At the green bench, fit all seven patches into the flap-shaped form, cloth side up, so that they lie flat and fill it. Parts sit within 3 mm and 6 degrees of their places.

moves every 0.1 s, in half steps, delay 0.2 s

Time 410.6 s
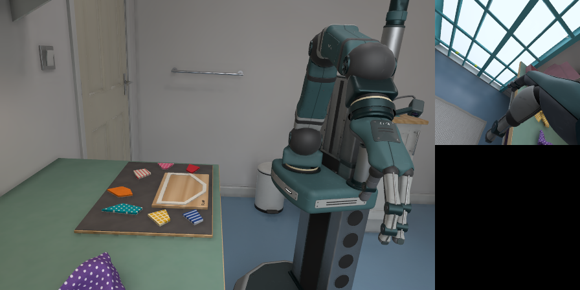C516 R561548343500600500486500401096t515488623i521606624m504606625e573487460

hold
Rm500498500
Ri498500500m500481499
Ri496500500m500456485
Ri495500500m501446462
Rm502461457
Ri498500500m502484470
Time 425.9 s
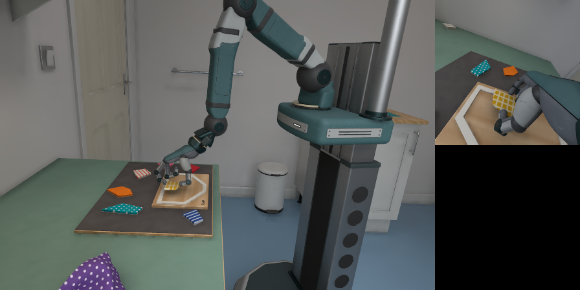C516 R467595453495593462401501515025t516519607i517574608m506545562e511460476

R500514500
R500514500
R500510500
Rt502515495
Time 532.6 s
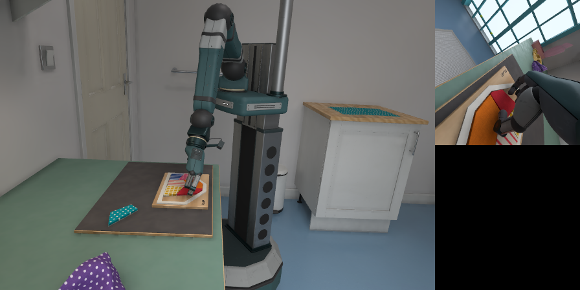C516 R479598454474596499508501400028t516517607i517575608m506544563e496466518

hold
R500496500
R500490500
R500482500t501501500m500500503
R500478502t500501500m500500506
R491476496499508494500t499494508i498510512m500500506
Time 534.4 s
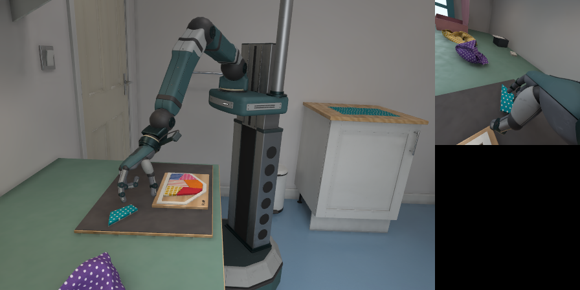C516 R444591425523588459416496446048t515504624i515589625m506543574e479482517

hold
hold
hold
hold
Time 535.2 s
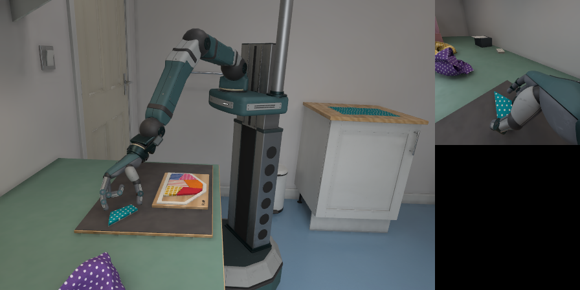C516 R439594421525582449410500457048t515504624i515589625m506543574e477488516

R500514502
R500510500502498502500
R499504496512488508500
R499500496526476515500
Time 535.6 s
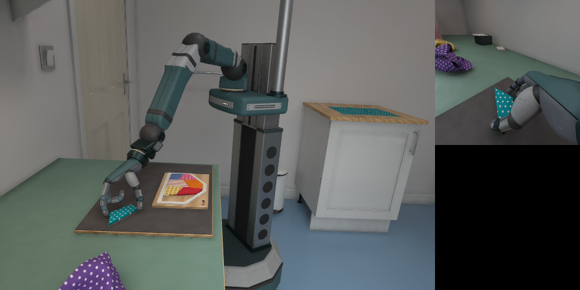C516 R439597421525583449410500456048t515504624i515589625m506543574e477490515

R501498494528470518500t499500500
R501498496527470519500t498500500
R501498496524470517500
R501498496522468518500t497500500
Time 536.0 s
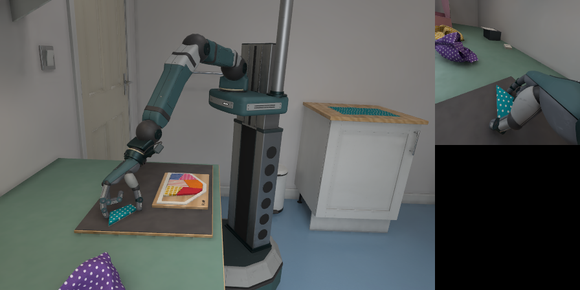C516 R439598421523592467419500442048t517504624i515589625m506543574e477491515

R503498495518468519500t497500500
R503498495516468519500
R503498495514470517500
R502500498514470517500
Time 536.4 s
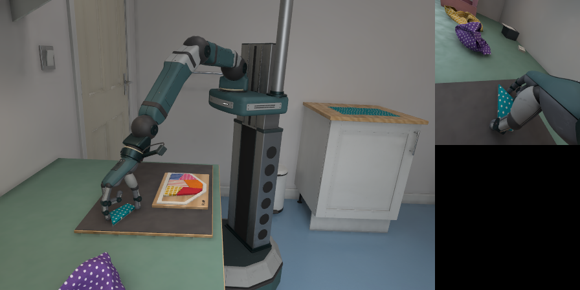C516 R439598421515598486434500425048t515504624i515589625m506543574e478493514

R503500497512470518500t501500500
R503500497510468520500
R503498497509468521500
R504500499509470521500
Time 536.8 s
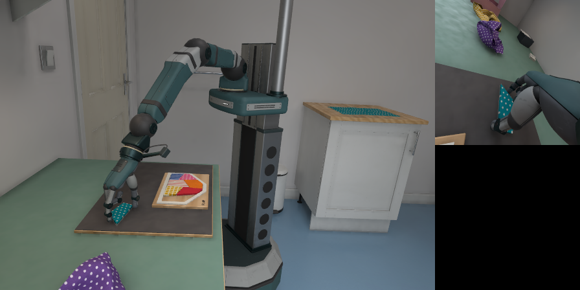C516 R439598420504600498452500412048t514504624i515589625m506543574e479495514

R506500499508470519500
R506500499507470521500
R504500499505470522500
R504500501505470523500
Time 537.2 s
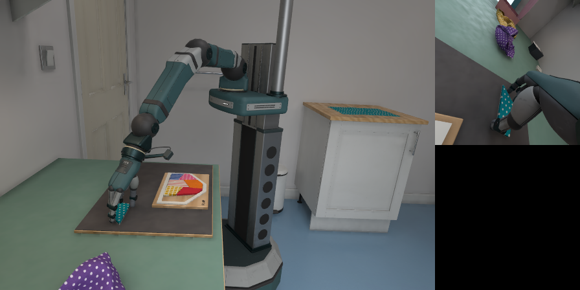C516 R439598420489599503473500404048t515504624i515589625m506543574e480495513

R504500501503468524500
R506502501502468526500
R505502503500470527500
R505502503498470529500
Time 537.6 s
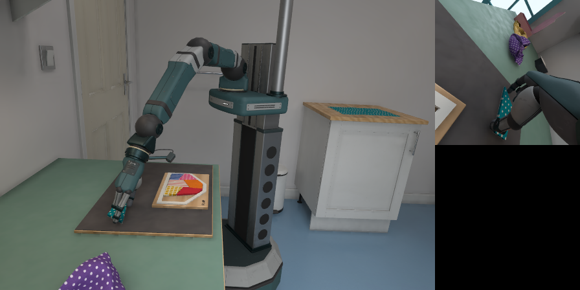C516 R439598420471596501495500400048t515503624i515589625m506543574e481493513

R505504503496470531500
R507504503496472531500
R505502503496482521500
hold
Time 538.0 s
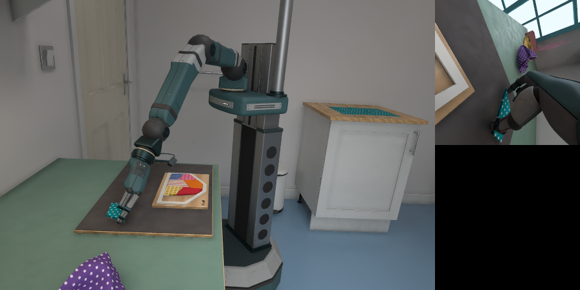C516 R439598420452587491517500401048t515503624i515589625m506543574e482491513

hold
hold
R500498500
R500496500
R500488500
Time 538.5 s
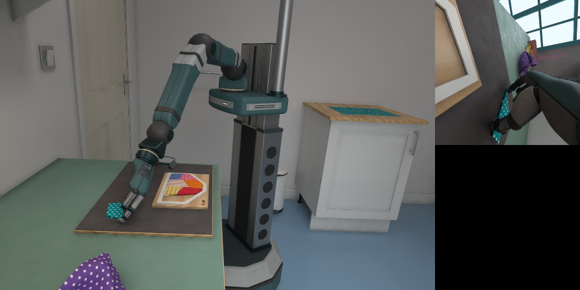C516 R440598420447584488522500403048t515503624i515589625m506543574e483490513

R500482500
R500480500
R500478500500502498500t500502498i500497495
R496472501496510491500t501508492i501489483
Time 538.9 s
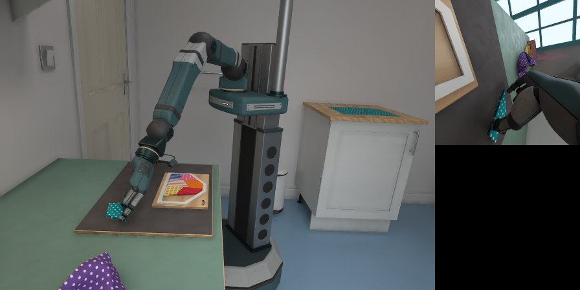C516 R440595420447584488522500403048t515503624i515589625m506543574e483488513

R494466501492520481500t501511484
R491464504485536466500t501510493i500499502
R487464505478548456500t499499497i500501498
R485470505475554450500t499500498i500499498
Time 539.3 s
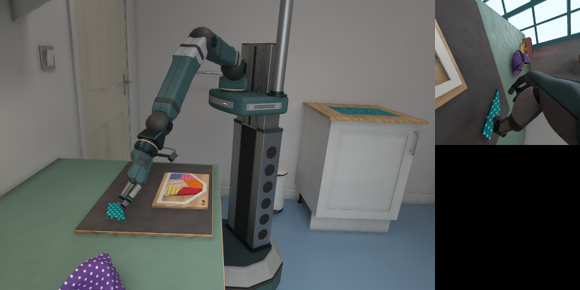C516 R439589421454588489512494401032t517514613i516578610m506543574e482483515

R484478503475554450500t499506497i500492494m500500498
R484490503473554449500t500500496i500500496m500500501
R485496505473554449500t500501500i500499499m500500501
R485504505473554449500t501508495i501493496m500500498
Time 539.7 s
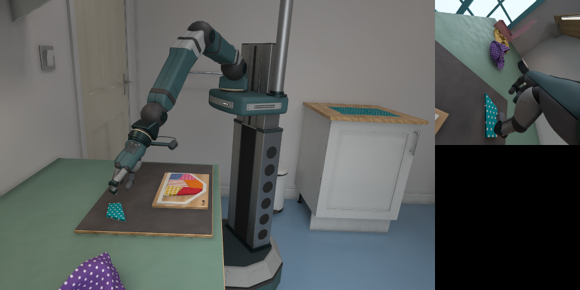C516 R437584421482597485469480407027t515518611i516575610m506543573e480480517

R485512505471554451500t500499497i500502499m500501500
R485524505471552451500m500500501
R485532507471552451500
R485538507472550453500
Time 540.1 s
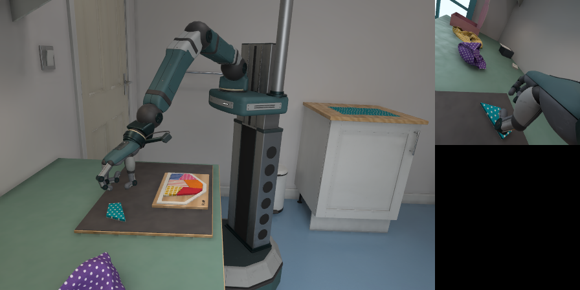C516 R436585421509594467430482431025t516519607i516575607m506544573e477482518

R487542507474544456500
R491540504481534467500
R495534503487522478500
R496518501494512489500
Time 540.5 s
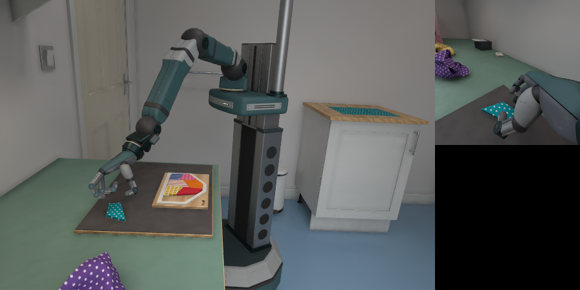C516 R434593422523580445408499461030t516516607i516579607m506543574e475489517

R498506500497504497500
hold
hold
R500508502
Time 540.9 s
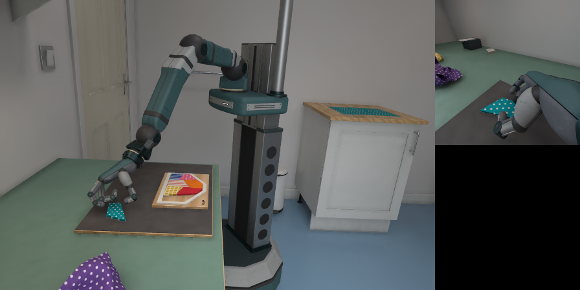C516 R433596421524576439405505468030t516516607i516579607m506543574e475491516

R500518502
R500522500
R500518500
R500514500
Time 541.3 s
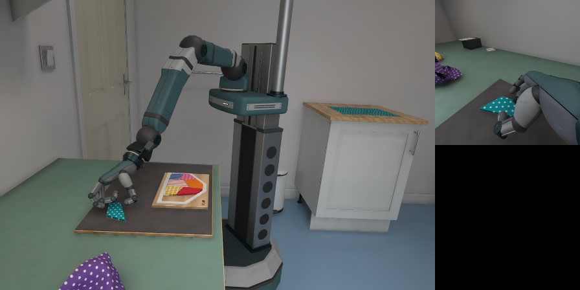C516 R433599422524576439405505468030t516516607i516579607m506543574e475494516

R498512502
R498506500
R500506500498500500500t501504499i501495500
R502506502494500501500t501505499
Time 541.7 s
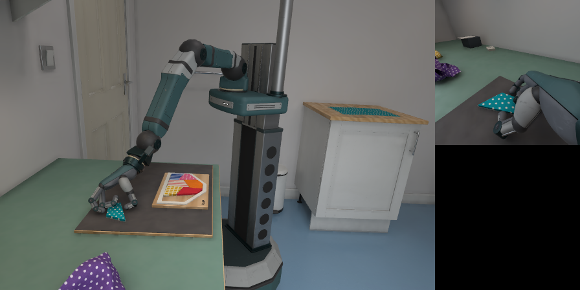C516 R433601422524576439406504468030t516516607i516579607m506543574e474495516

R502504502492502502500i500495501
Rt500504500i500495500
R502506502498500500500i500495500
Rt500498500i501495500
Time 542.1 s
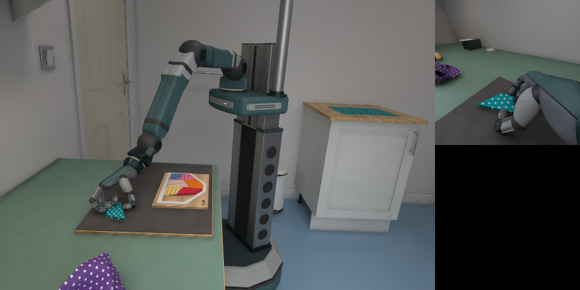C516 R433601422523574436405501468023t517520606i517573608m506543574e474496516

Rt500503499i501496498m500500499
Rt501509498i502491496m500500497
Rt501514496i502487494m500500497
R502504500m500500497
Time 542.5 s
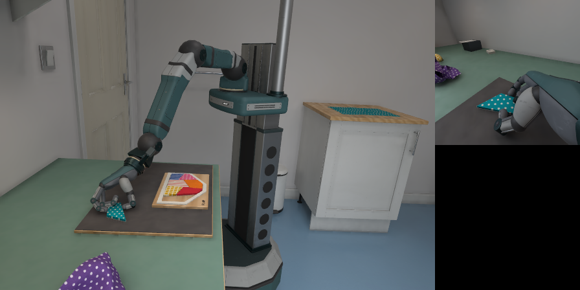C516 R433601422522574436405501468022t517520606i517570607m506543573e474496516

Rt500515495i502485494m500500497
R502504500502500500500m500500497
R502504500509494502500m500500497
R500504498520488506500
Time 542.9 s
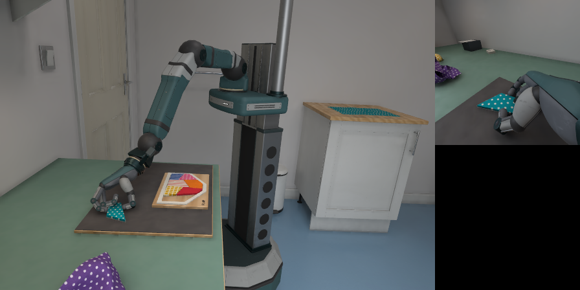C516 R433601422523574436405501468021t517521607i517571607m506543569e474496516

R500504498524482509500m500500497
R502504498527480511500
R502504498527478513500
R501504496527476513500m500501498
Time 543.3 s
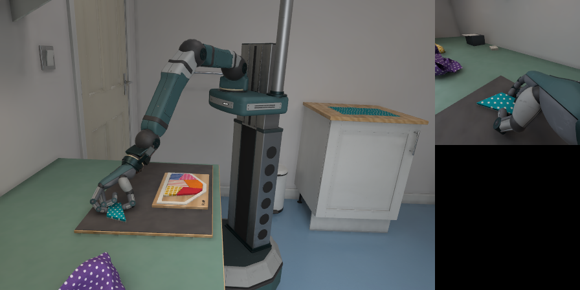C516 R433601422524582448409501460021t518521607i517570607m506544565e474495516

R503504495526472515500
R503504497524470517500
R503504497524468517500
R503504497524466517500
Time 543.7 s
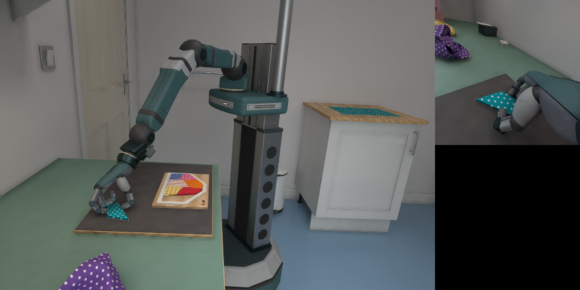C516 R433601422522592468417501444022t518521607i517570607m506544563e475496515

R503504497523464520500
R503504497521462520500
R503504497519460523500
R503504497517460523500
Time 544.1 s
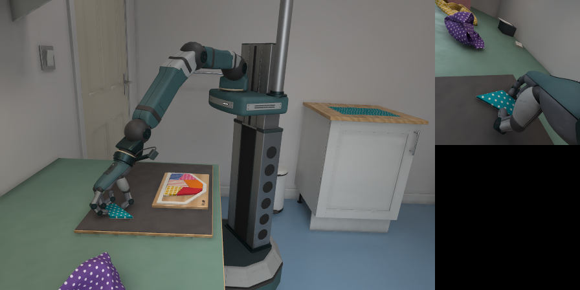C516 R432601422514598488433501426022t518521607i517570607m506545563e475498515

R504506499516460525500
R504506499514458526500
R506506499512458526500
R506506499512458526500
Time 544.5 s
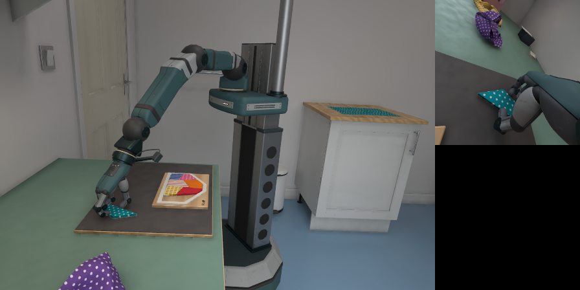C516 R432601422499600501456500410022t517521607i517570607m506545563e476500514

R504506501510460527500
R504504501506464527500
R505498503504476518500
R502490502
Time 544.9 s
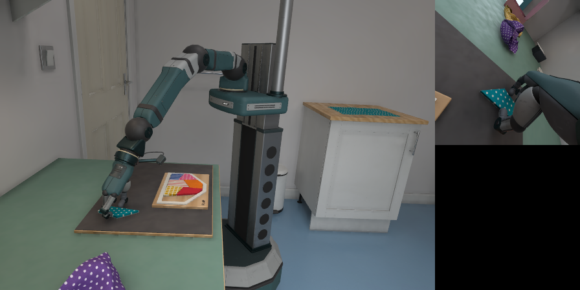C516 R432601422479598505482501402021t517521607i517570607m506545563e477499514

R500482500t499513495i502486495
R502474502t499508497i502491497m500501499
R523470513500496500500t499506497i501492498
R548468524500492502500
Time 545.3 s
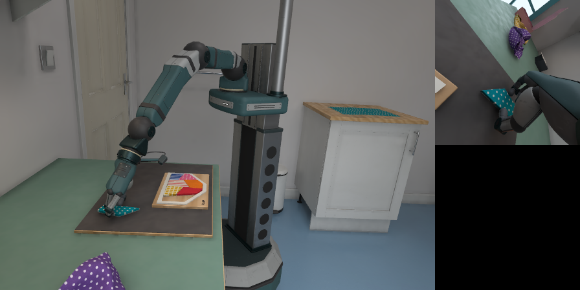C516 R432599422473596504489501401021t516521607i517571608m506545563e478495514

R584468541500488502500
R614470555500484502500
R628484565500480502500t500507498i502490496
R626500563502480502500t500509497i502488495
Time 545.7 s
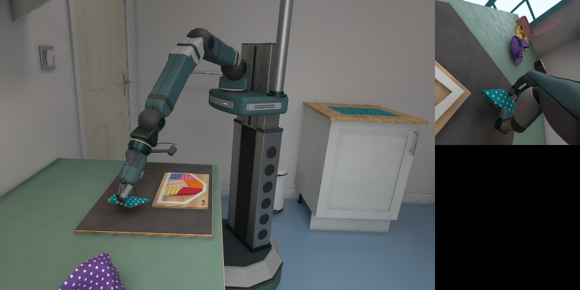C516 R445592428472596502496501400021t516522606i517571609m506545562e485478516

R605514551502482502500t500510497i502487495m500500501
R577520535502488502500t501512496i503486494
R547518521502492500500t501513495i503485493
R522510510t501512496i503486494
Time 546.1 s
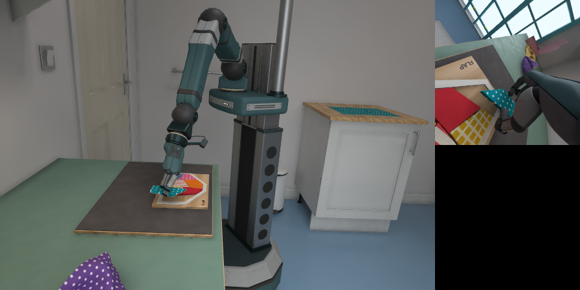C516 R468592440469595498509501400021t516522607i517571609m506545563e493468517

Rt500508497i501490496m500500499
Rt500506498i501492497
R502500500
hold
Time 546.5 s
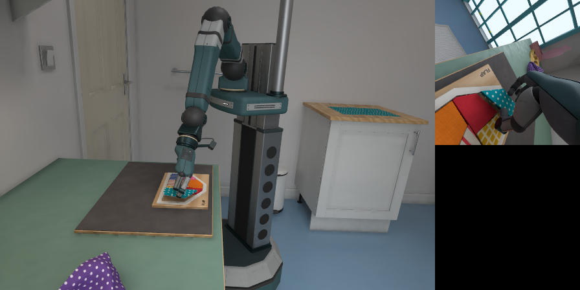C516 R472594442470595498511502401021t516522607i517571609m506545562e494468517

hold
hold
R496500499498498502500
R494502499499496504500
R494504499499496504500
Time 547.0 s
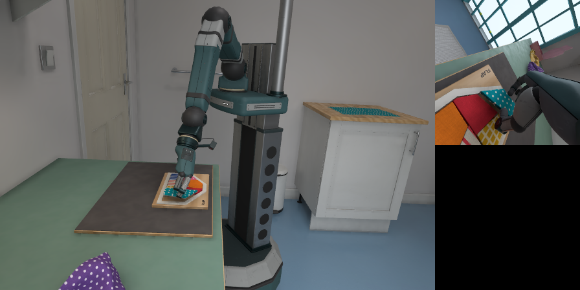C516 R472594442469595498512501401021t516522607i518571609m506545562e494468517

R498506498
R500506500
R500506500
R500508500
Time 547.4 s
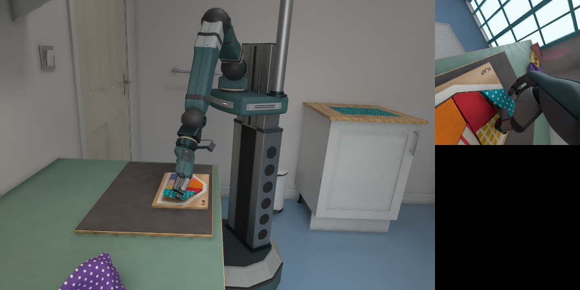C516 R471595441468595497513501401021t516522607i518571609m506545562e494469516

R500510500
R500510500
R500508500
R500506502
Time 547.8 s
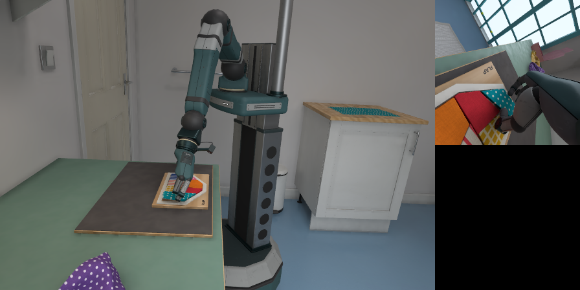C516 R471597441468595497513501401021t516522607i518571609m506545562e494471516

hold
hold
hold
Rt500503499i500496498
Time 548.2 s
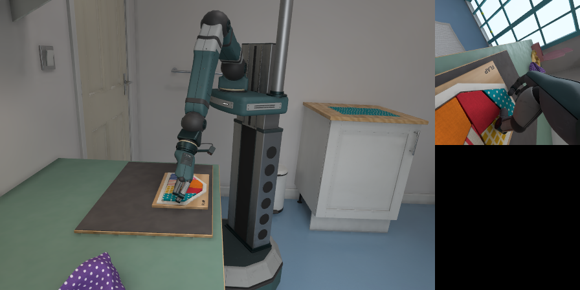C516 R472598441468595497513501401021t516522607i517571609m506545562e494471515

Rt499500500i500499500
Rt500498500i500502500
Rt499496500i500504500
hold
hold
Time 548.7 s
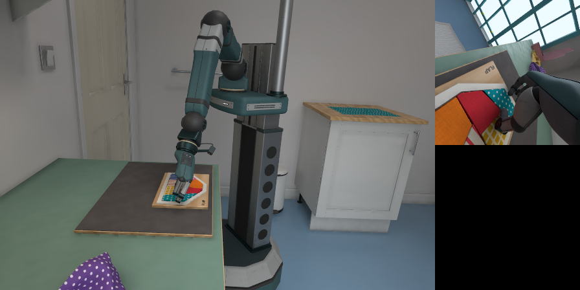C516 R472598442468595497513501401024t515520606i517573609m506545562e494471515

Rt500499500
Rt501499500
R500496500
R500488500
R500482500t500501500m500499503
R500476500t501502500i500500499m500498507
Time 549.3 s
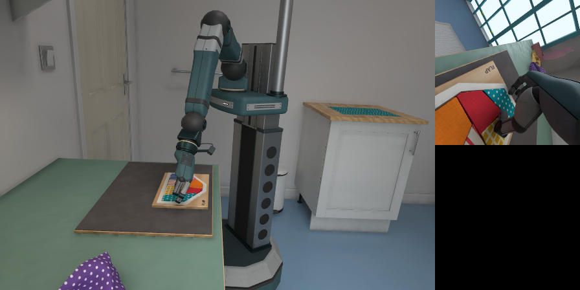C516 R472597442468595497513501401028t516517606i517575609m506545562e494471516

R500468502t499494507i498511509m500498507
R502458508t499489514i498515515m500499507
R503438516t499487515m500500505
R505414523i500503505m500501504
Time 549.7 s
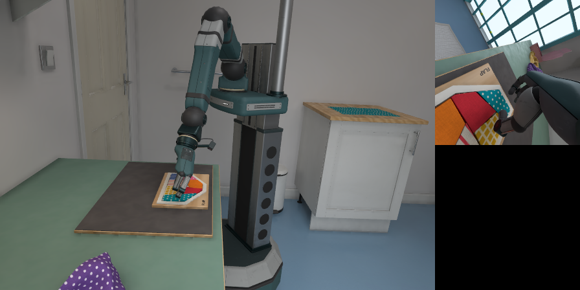C516 R472592442468595497513501401033t516515611i516582615m506543569e495466518

R505416523
R502442518m500500501
R500470510
R499482504
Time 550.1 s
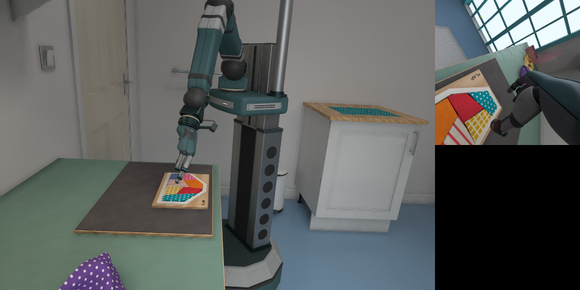C516 R473576446467594496513501401047t515504624i515589624m506544574e497453527

R500488502
R500494500
hold
hold
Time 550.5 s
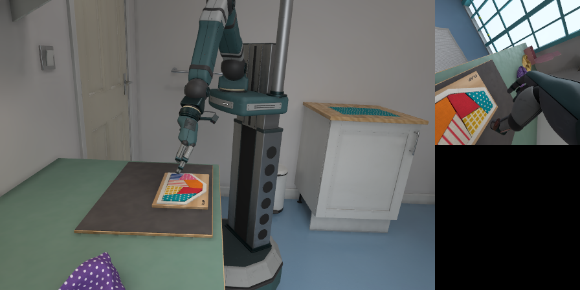C516 R473573447467594497513501401047t515504624i515589624m506543574e497451528

hold
hold
hold
hold
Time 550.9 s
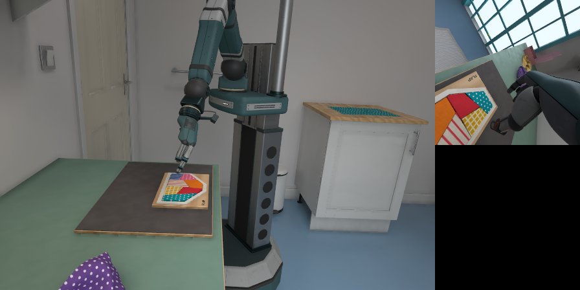C516 R473573447467594497513501401047t515504623i515589624m506543574e497451528

hold
hold
hold
hold
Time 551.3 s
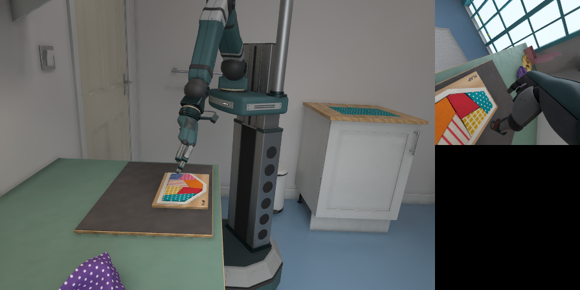C516 R473573447467594497513501401047t515504623i515589624m506543574e497451528

hold
hold
hold
hold
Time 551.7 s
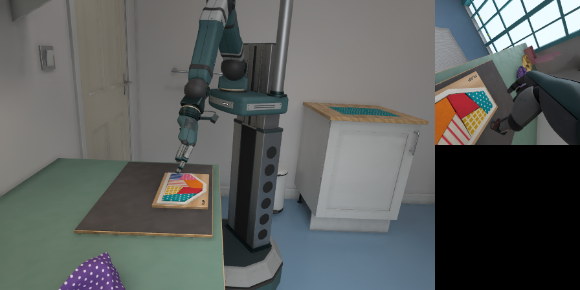C516 R473573447467594497513501401047t515504623i515589624m506543574e497451528

done
